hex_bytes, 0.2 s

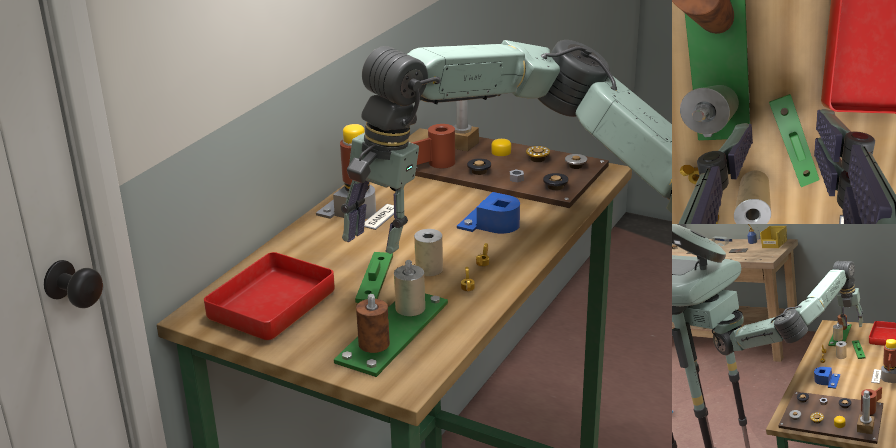R 5 754 1379, -17 99 -3, -83 -13 54, 55. Base. Camera 867, -3 47 88, 100 7 0

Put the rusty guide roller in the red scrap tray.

9F46CE6F16E3986B886FE800800800
